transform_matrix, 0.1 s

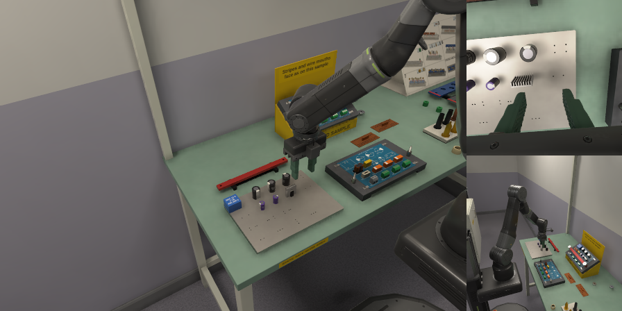R 436 217 84, 0 -1 -100, -1 -100 1, 48. Base. Camera -99 684 693, 72 -33 -61, -48 -88 -8
matrix: 1.000 -0.011 0.001 0.436 -0.011 -1.000 -0.006 0.217 0.001 0.006 -1.000 0.084; gripper: 0.048
base: 0.000 0.000 0.000

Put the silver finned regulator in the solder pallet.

matrix: 1.000 -0.011 0.000 0.443 -0.011 -1.000 0.000 0.249 0.000 0.000 -1.000 0.064
